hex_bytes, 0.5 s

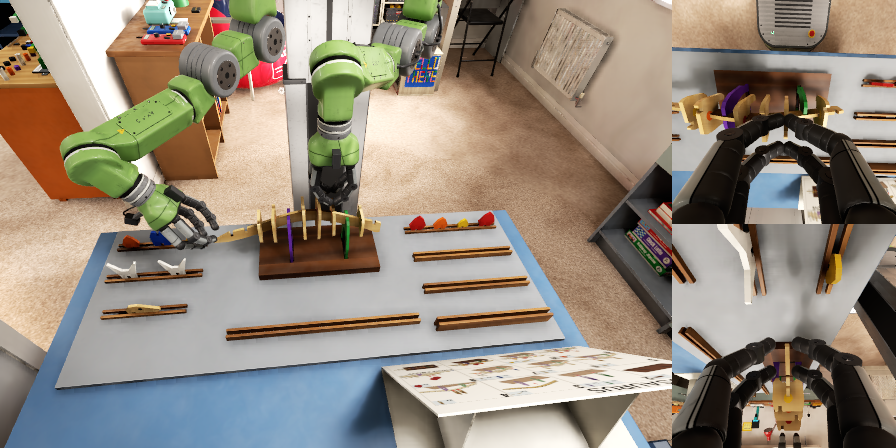R -263 590 499, 56 83 6, -11 1 99, 17, tips 18 -16 146, 18 17 147, -18 16 146, -18 -17 146. L 9 493 537, 0 100 0, 99 0 12, 0, tips 18 7 146, 18 -7 146, -18 -6 146, -18 6 146. Base. Camera 698, 3 74 68, 100 -4 0

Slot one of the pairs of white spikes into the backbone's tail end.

9BC710699804C357FBDE18008008008008008008008008008008008007FC81D855800800800FFE8008008008008008008007F37FB800800800800800800
